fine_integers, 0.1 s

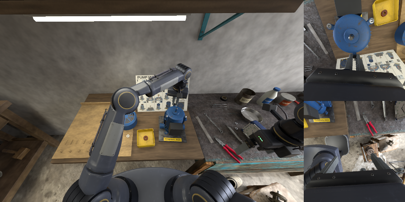R 173 -381 1172, 0 0 -100, 0 -100 0, 104. L 504 -166 1075, -1 0 -100, 27 96 0, 9. Base. Camera 51 -5 1576, 69 -2 -73, -3 -100 0
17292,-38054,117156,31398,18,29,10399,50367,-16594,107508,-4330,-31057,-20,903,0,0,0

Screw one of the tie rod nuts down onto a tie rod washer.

17301,-38046,117157,31396,18,37,10399,50471,-16616,107527,-4247,-31078,-18,3,-7,-13,0
